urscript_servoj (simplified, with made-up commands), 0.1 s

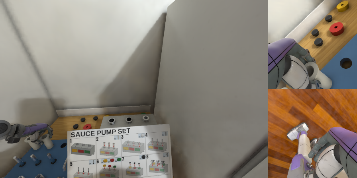R joints -11 29 -46 51 7 22 -151, -28 -214 491, 75 43 -50, -60 12 -79, 30, tips 15 25 124, 21 69 125, 4 69 126, -12 70 122. L joints 90 96 -96 85 112 -24 -24, 397 578 868, 0 1 -100, -100 -2 0, 22, tips 15 -27 124, 24 -65 125, 6 -64 125, -10 -40 63. Torso joints 442. Base. Camera 172 18 1356, 88 17 -45, 20 -98 0
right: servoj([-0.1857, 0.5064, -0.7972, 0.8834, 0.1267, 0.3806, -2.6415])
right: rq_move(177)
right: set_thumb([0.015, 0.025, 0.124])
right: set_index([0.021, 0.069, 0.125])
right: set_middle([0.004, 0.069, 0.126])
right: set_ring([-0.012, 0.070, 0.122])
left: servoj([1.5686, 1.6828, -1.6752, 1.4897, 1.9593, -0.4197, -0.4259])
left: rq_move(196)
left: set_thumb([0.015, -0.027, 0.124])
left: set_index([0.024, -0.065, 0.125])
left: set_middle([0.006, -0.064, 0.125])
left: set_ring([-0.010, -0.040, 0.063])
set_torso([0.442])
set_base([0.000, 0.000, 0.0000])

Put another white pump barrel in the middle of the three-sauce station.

right: servoj([-0.1855, 0.5062, -0.7974, 0.8825, 0.1266, 0.3814, -2.6414])
right: rq_move(176)
left: servoj([1.5729, 1.7034, -1.6422, 1.5137, 1.9195, -0.4524, -0.3874])
left: rq_move(236)
left: set_thumb([0.017, -0.042, 0.120])
left: set_index([0.023, -0.056, 0.123])
left: set_middle([0.006, -0.058, 0.122])
left: set_ring([-0.010, -0.040, 0.061])
set_base([0.000, 0.000, 0.0001])
